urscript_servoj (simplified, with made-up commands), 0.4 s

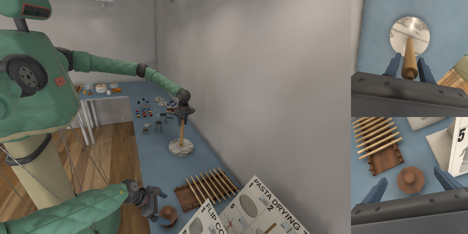R joints 10 80 -50 119 5 -40 -98, 607 -515 95, 71 -5 -71, -7 -100 0, 110. L joints 77 23 -92 88 78 -82 -7, 818 -17 219, 0 0 -100, -95 -30 0, 40. Torso joints 871. Base. Camera 534 -930 789, 22 85 -48, 97 -23 3
right: servoj([0.1704, 1.3927, -0.8802, 2.0756, 0.0861, -0.6998, -1.7042])
right: rq_move(0)
left: servoj([1.3520, 0.4023, -1.6121, 1.5275, 1.3635, -1.4323, -0.1245])
left: rq_move(162)
set_torso([0.871])
set_base([0.000, 0.000, 0.0000])

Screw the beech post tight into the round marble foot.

left: servoj([1.3081, 0.4021, -1.5507, 1.5270, 1.3200, -1.4742, 0.7499])
left: rq_move(160)
set_base([0.000, 0.000, 0.0002])
